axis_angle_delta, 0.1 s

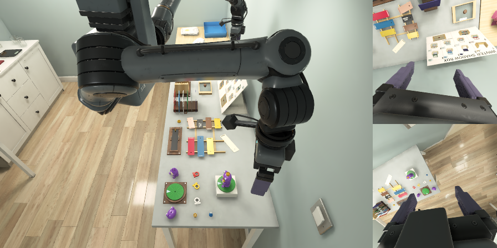R 541 -374 659, 0 0 -100, 0 -100 0, 94. L 383 575 504, 4 -1 -100, 13 99 0, 94. Base. Camera 468 -675 1109, -23 66 -72, 96 28 -5

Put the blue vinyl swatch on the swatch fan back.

right position: 0.0 0.0 0.0
left position: -0.8 0.9 -5.1; rotation: 0.07 -0.09 -0.99 4.1
base: 0.0 0.0 0.0
